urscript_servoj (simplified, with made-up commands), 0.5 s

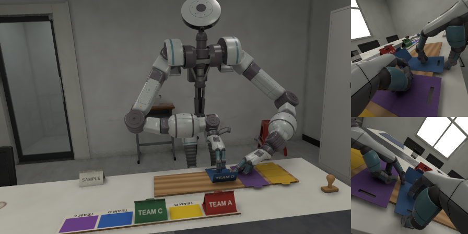R joints 40 35 -86 121 -16 -94 96, 440 -33 29, 20 -4 -98, 96 -19 21, 58, tips 21 19 153, 30 97 154, 6 97 154. L joints 32 45 -57 97 95 -32 -39, 507 64 -7, -13 -42 -90, -57 77 -28, 0, tips 44 -96 117, 39 -137 149, 7 -50 80. Torso joints 556. Base. Camera 1549 -427 564, -97 15 -21, 16 99 -6
right: servoj([0.7059, 0.6153, -1.5081, 2.1174, -0.2757, -1.6424, 1.6686])
right: rq_move(131)
right: set_thumb([0.021, 0.019, 0.153])
right: set_index([0.030, 0.097, 0.154])
right: set_middle([0.006, 0.097, 0.154])
left: servoj([0.5547, 0.7868, -0.9882, 1.6866, 1.6611, -0.5600, -0.6805])
left: rq_move(255)
left: set_thumb([0.044, -0.096, 0.117])
left: set_index([0.039, -0.137, 0.149])
left: set_middle([0.007, -0.050, 0.080])
set_torso([0.556])
set_base([0.000, 0.000, 0.0000])

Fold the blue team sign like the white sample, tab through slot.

right: servoj([0.6890, 0.5969, -1.5918, 2.0855, -0.5481, -1.6860, 1.7205])
right: rq_move(132)
right: set_index([0.029, 0.097, 0.154])
left: servoj([0.5768, 0.7876, -1.0156, 1.6842, 1.6030, -0.5673, -0.6123])
left: set_index([0.035, -0.121, 0.154])
set_base([0.000, 0.000, -0.0001])
